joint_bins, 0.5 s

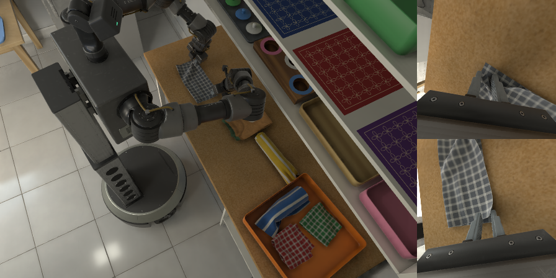R joints 80 19 -114 84 -38 13 75, 513 -49 862, -13 48 -87, 98 -10 -20, 20. L joints 87 5 -124 76 -74 1 169, 537 181 864, -2 31 -95, 11 -95 -31, 22. Torso joints 814. Base. Camera -63 -752 2175, 27 35 -90, 82 -57 2

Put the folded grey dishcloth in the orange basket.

129 130 127 129 129 122 124 46 129 137 128 132 136 123 120 52 128 128 128 128
